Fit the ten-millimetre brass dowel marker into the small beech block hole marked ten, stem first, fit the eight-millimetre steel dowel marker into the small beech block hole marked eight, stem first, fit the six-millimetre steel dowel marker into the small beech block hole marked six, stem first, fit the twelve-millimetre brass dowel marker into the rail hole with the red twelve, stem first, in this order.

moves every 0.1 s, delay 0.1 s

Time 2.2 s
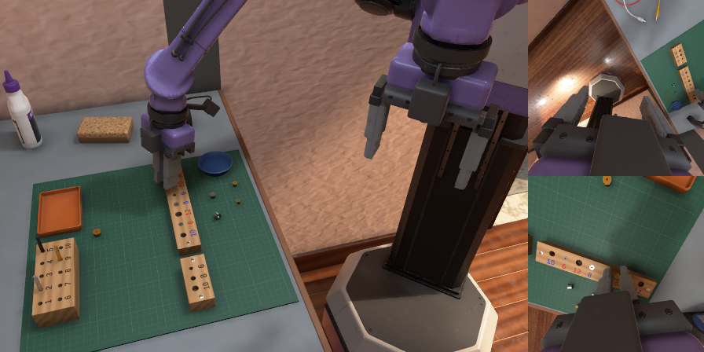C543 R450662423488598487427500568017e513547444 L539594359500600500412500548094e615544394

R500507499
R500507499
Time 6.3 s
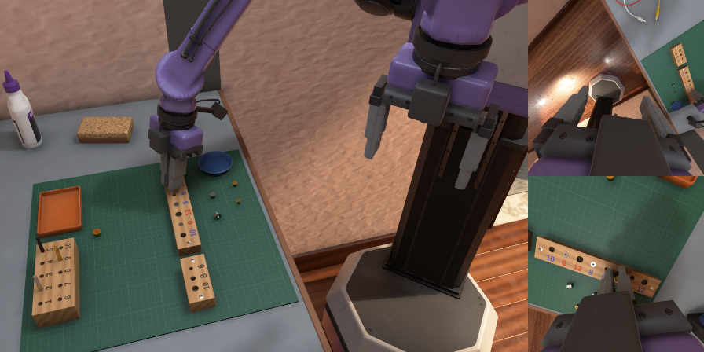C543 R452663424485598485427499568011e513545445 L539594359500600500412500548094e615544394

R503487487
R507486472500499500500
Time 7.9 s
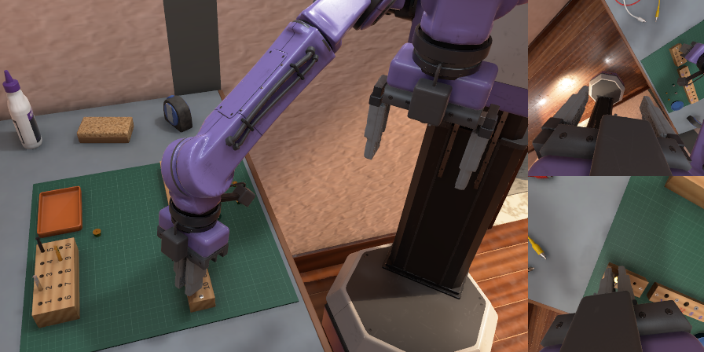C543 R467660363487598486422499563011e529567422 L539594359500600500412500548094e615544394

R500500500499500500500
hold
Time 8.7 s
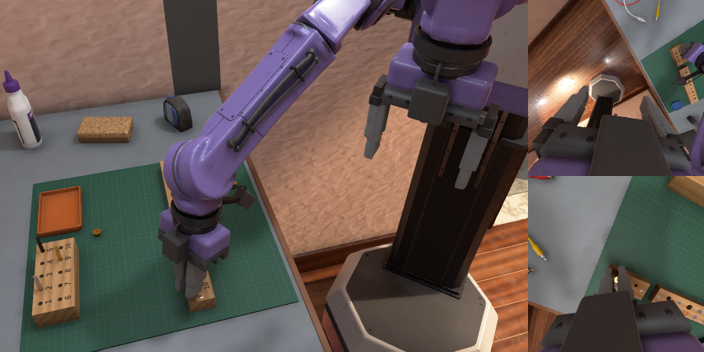C543 R467662363486598484422499563011e529567422 L539594359500600500412500548094e615544394

R500503500
R500505500
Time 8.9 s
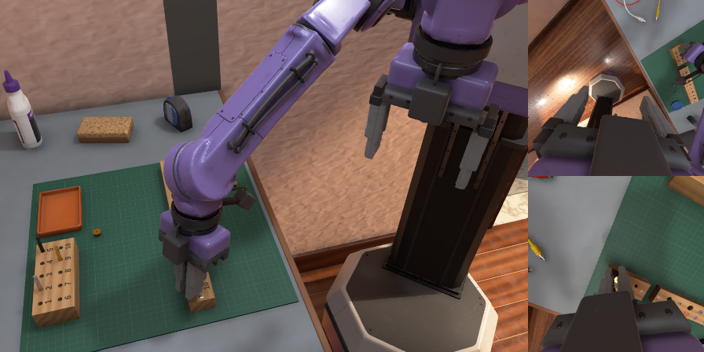C543 R467662363486598484422499563011e529568422 L539594359500600500412500548094e615544394

R499505500
hold
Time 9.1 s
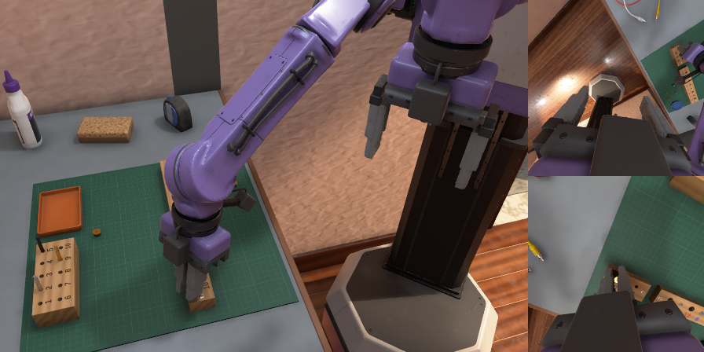C543 R467663363486598484422499563011e528568422 L539594359500600500412500548094e615544394

hold
R500500500500500500510
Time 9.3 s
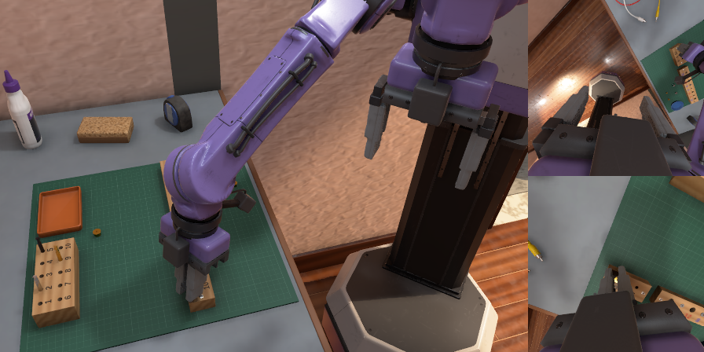C543 R467663363487598484422500563011e528568422 L539594359500600500412500548094e615544394

R500500500500500500506
hold
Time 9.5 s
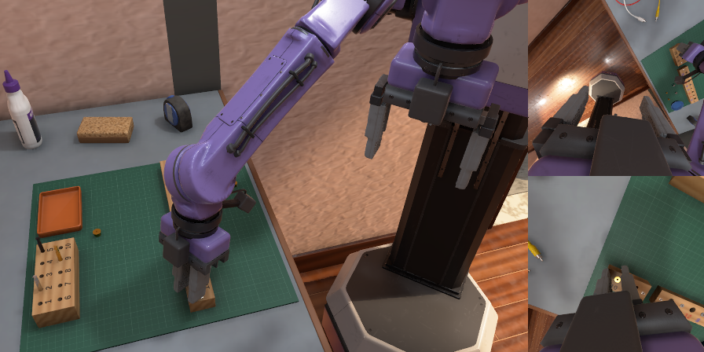C543 R467663363487598484422500563018e528569422 L539594359500600500412500548094e615544394

hold
R500499500
R500492500
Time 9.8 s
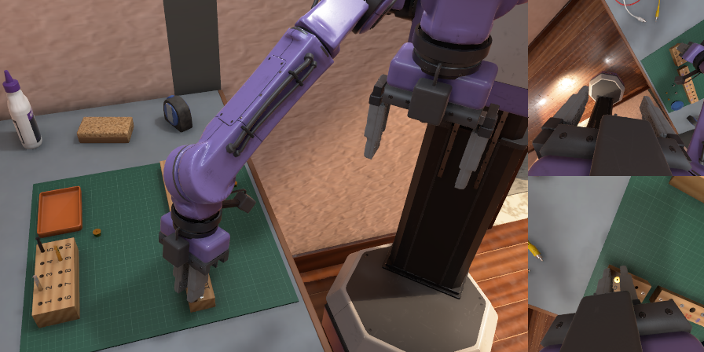C543 R467663363487598484422500563017e528568422 L539594359500600500412500548094e615544394

R499485502
R496482514500499500500e504483505
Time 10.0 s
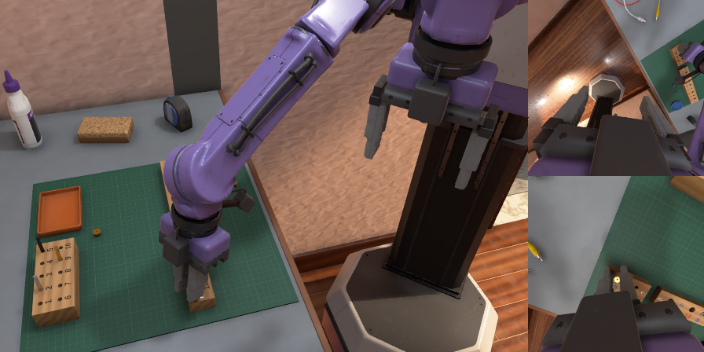C543 R467663363487598484422500563017e528568422 L539594359500600500412500548094e615544394

R492486530e502477508
R487490544e498472513
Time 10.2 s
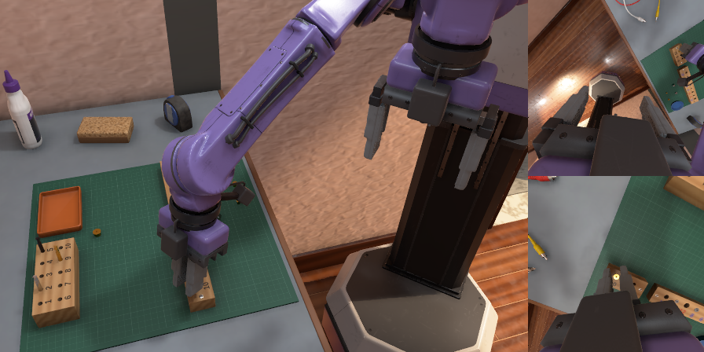C543 R467659365487598484422500563017e529565423 L539594359500600500412500548094e615544394

R484494553500499500500e493472516
R483498557
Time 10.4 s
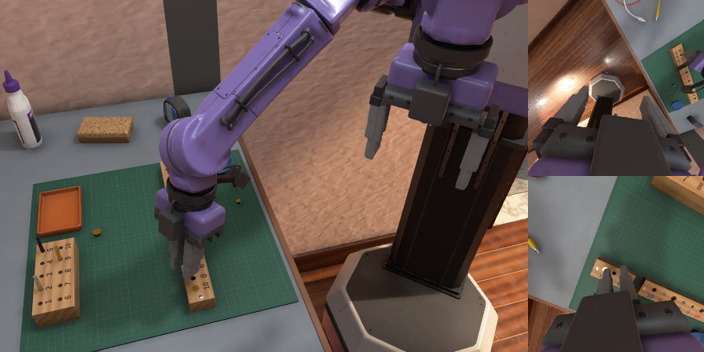C543 R465657372487598484422500562017e529560425 L539594359500600500412500548094e615544394

R483500558
R484503557500499499500
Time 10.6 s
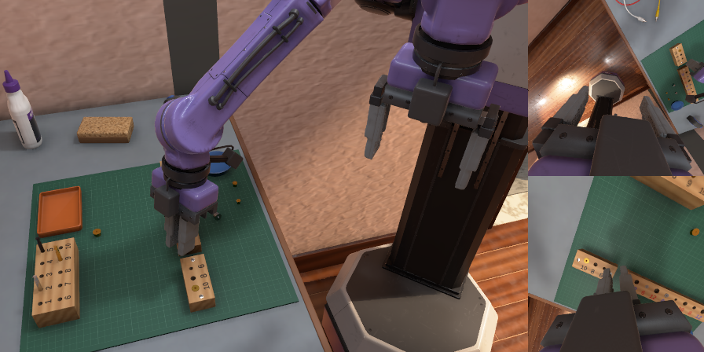C543 R461657383487598483421500562017e527555429 L539594359500600500412500548094e615544393

R485506555
R487510548
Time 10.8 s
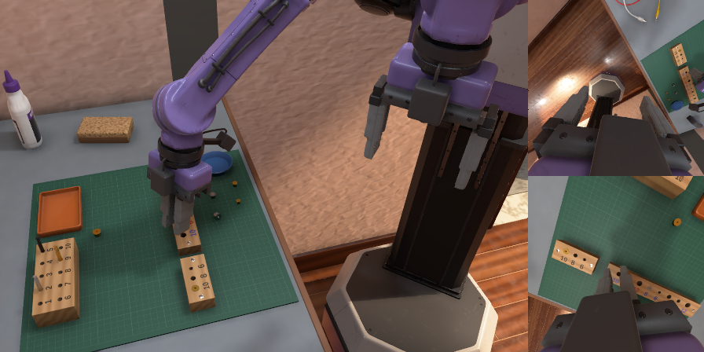C543 R458657394487598483421500561017e524551433 L539594359500600500412500548094e615544393

R489513539501499500500
R492513526
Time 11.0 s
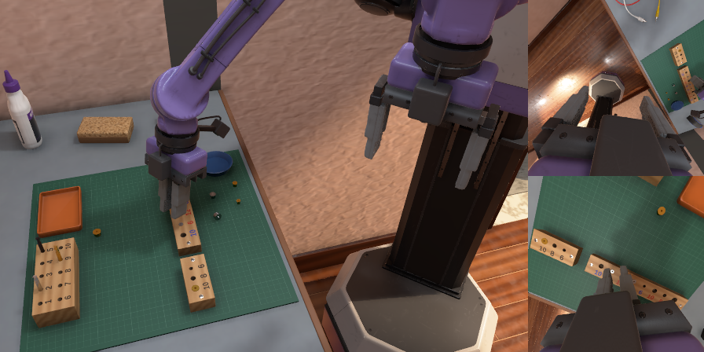C543 R456658403488598483421501561017e519548437 L539594359500600500412500548094e615544393

R495511515
R498509506e496505499
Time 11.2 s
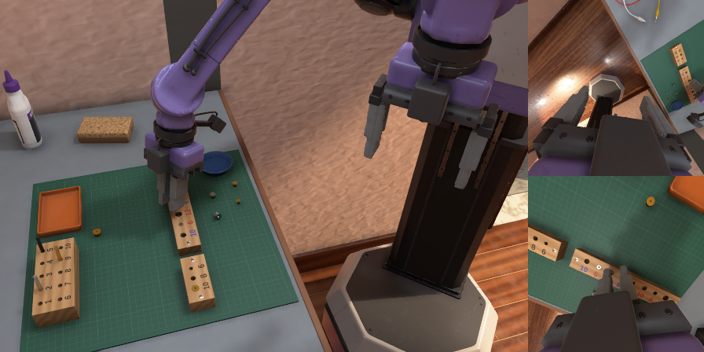C543 R454661409488598483420500560017e516548440 L539594359500600500412500548094e615544394

R500508502e498505497
R500506500e499504497
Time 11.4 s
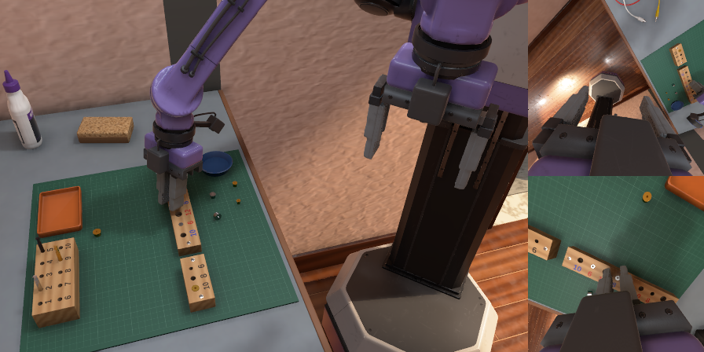C543 R453663410488598483420500560017e515549440 L539594359500600500412500548094e615544394

R500504500e498502499
Re499501500
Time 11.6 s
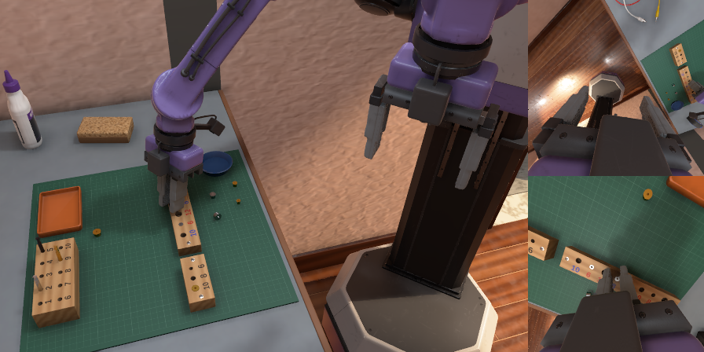C543 R454664411488598484420500560017e515550439 L539594359500600500412500548094e615544394

hold
hold
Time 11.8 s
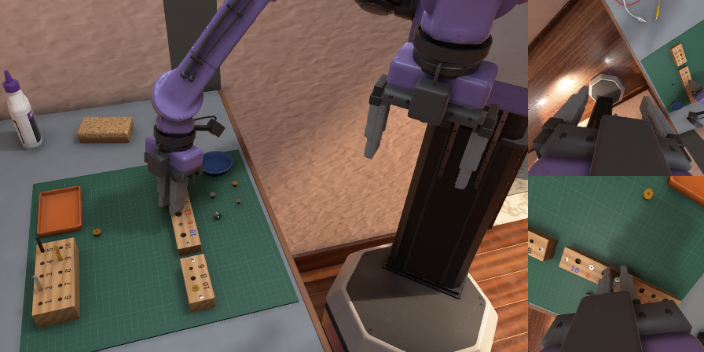C543 R453665410488598483420500560017e515550439 L539594359500600500412500548094e615544394

R500500501
R501499501
R501500501
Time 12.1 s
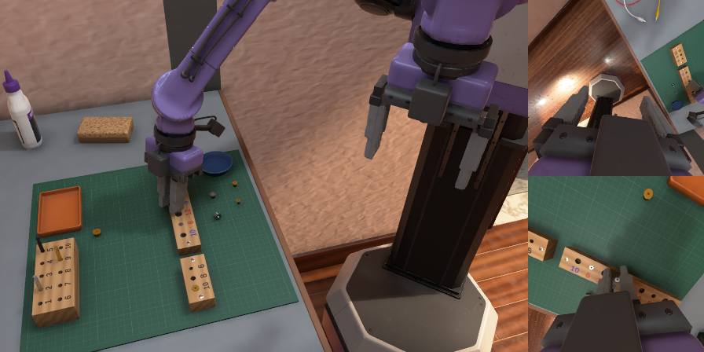C543 R453665411488598484420500560017e515550439 L539594359500600500412500548094e615544394

R500501500
hold
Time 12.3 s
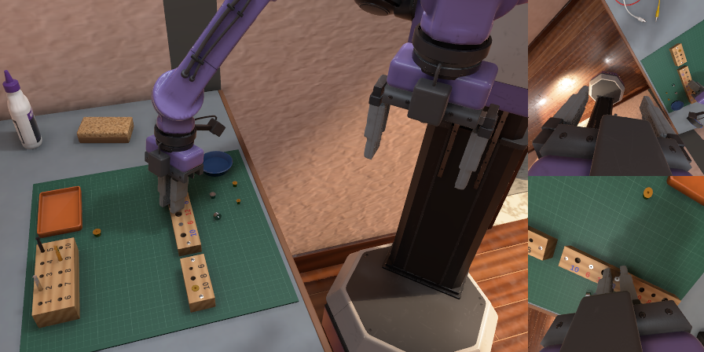C543 R454665411488598484420500560017e515550439 L539594359500600500412500548094e615544394

hold
hold
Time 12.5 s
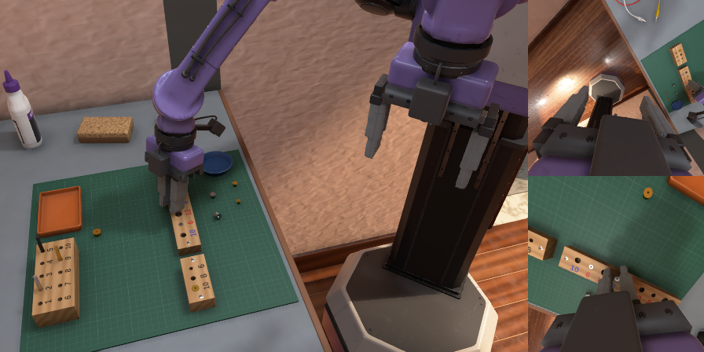C543 R454665411488598484420500561017e514550439 L539594359500600500412500548094e615544394

R500500499
R500499499
R500500499
R500501500
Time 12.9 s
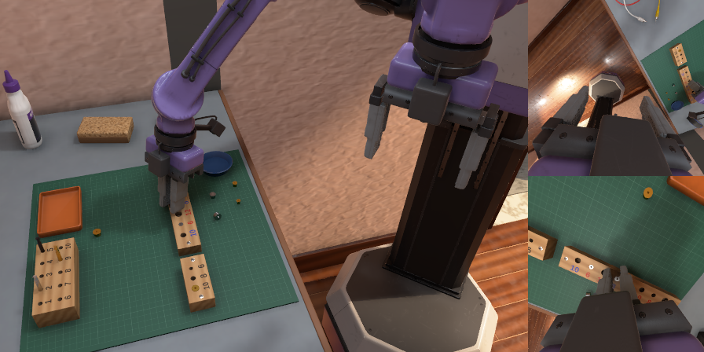C543 R454665411488598484420500561017e515550439 L539594359500600500412500548094e615544394

R500501500
hold
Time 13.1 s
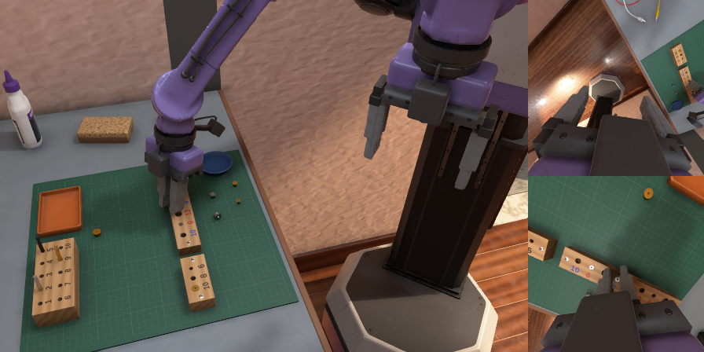C543 R454665411488598484420500560017e515550439 L539594359500600500412500548094e615544394

hold
R500501500500500500496
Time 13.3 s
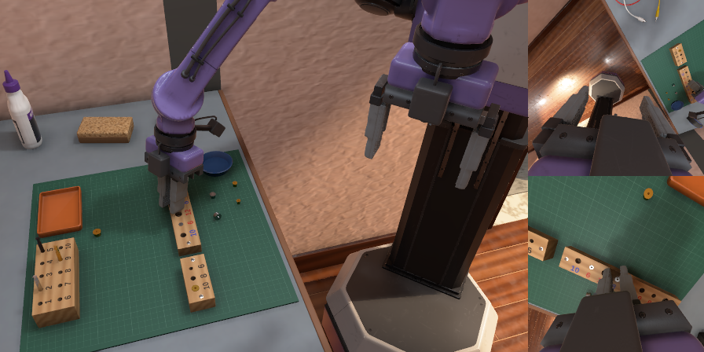C543 R454665411487598483420500560017e515550439 L539594359500600500412500548094e615544394

hold
R500501500500500500497
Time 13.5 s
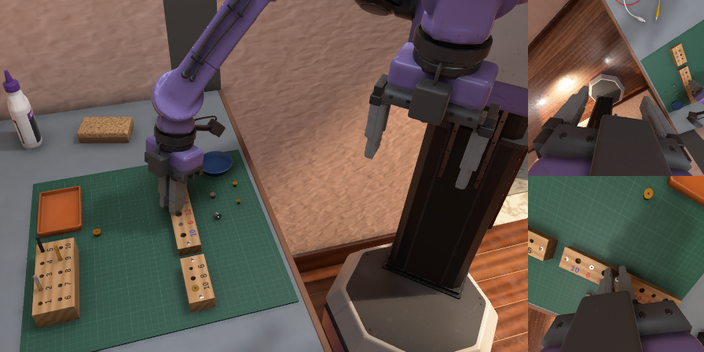C543 R454665411487598484420500560013e515550439 L539594359500600500412500548094e615544394

hold
R500501500500500500497
